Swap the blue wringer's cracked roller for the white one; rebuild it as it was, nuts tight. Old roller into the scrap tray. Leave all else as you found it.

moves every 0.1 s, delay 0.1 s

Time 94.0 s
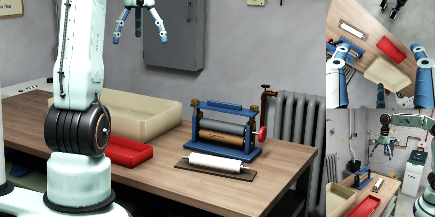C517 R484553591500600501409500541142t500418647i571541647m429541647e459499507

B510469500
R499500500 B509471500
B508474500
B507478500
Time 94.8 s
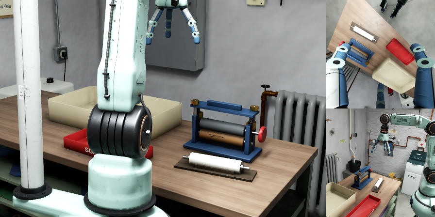C517 R506554588500600501409500541142t500418647i571541647m429541647e483499504

hold
hold
R499489502500503500500t500502500i498499500m502499500
R502480505500509500500t500512500i490494500m510494500
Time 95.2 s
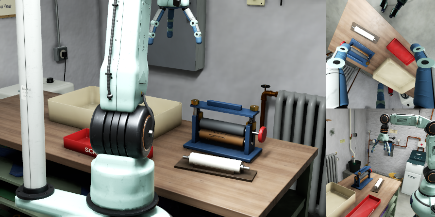C517 R507553588500600501409500541142t500418647i571541647m429541647e484499504

R508486516500527500500i490494500
R513500527500544500500t500510500i491495500m509495500
R515509533500552500500t500507499i491495499m509495499
R514513532500553500500t500506500i491495500m509495500
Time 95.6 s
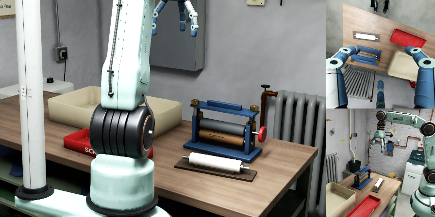C517 R511549596500600501439500579122t500431647i560534647m440534647e487501512

R514515531500554499500t500505500i491495500m509495500
R514516530500554499500t500506500i490494500m510494500
R514516531500554500500t500507500i490494500m510494500
R514515531501552500500t500508500i490494500m510494500
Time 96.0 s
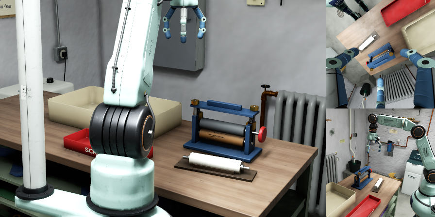C517 R517556610501600499517501599100t500438647i549528647m451528647e492508527

R514515531501553499500t500508500i490494500m510494500
R514516530500554499500t500508500i490494500m510494500
R513519528501553500500t500508500i490494500m511494500
R512523526501553500500t500508500i489494500m511494500
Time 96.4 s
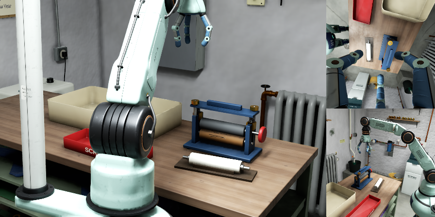C517 R523563624500600499583501556076t500448647i537521647m463521647e497519543

R510527522501554499500t500511500i489494500m511494500
R508531518500554499500t500512500i490495500m506496500
R506533513500554499500t500512500i495497500m505497500
R504535509501553499500t500512500i497498500m504498500
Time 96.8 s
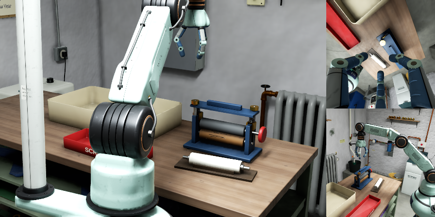C517 R527575633500600499597500478050t500460647i525515647m473515647e501529552

R502536504501554499500t500504499i494496498m507496498
R501536501501554500500t500518493i476486487m525486487
R500536500501552500500t500506498i493496497m507496497
R500536499500552499500t500521493i479488488m521488488
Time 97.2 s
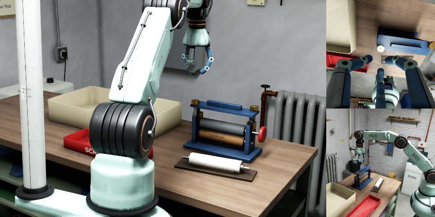C517 R528591635500600500550500414020t500475644i512507642m487507642e501530553

R499533499500548499500t500496504i514508507m486508507
R499527500500540500500m487508506
R500515500500523500500i516510507
hold
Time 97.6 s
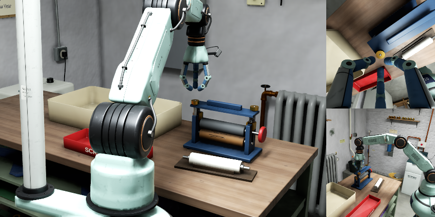C517 R528605635500600500486500401033t500474646i521512646m480512646e501531553

R500500500501501500500
hold
hold
R500507501
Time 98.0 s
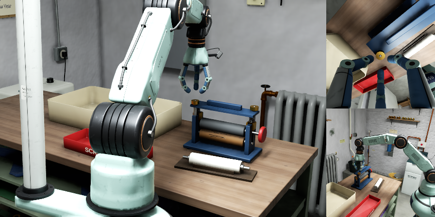C517 R528605635500600500485500401037t500473647i523513646m477513646e501531553

R501515501
R501519501
R500519501
R500516500
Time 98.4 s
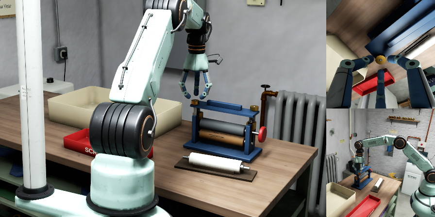C517 R528611635500600500485500401037t500473647i523513646m477513646e502532554

R500512500
R500506500
hold
hold
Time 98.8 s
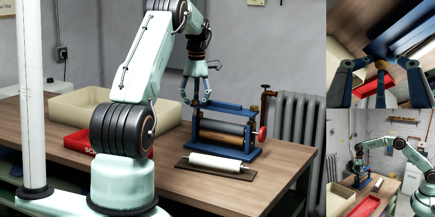C517 R528616635500600500485500401037t500473647i523514646m477514646e502533555

Rt500506500i496498500m504497500
hold
Ri496498500
Rt500506500i496497500m504498500
Rt500501500i496497500m504498500
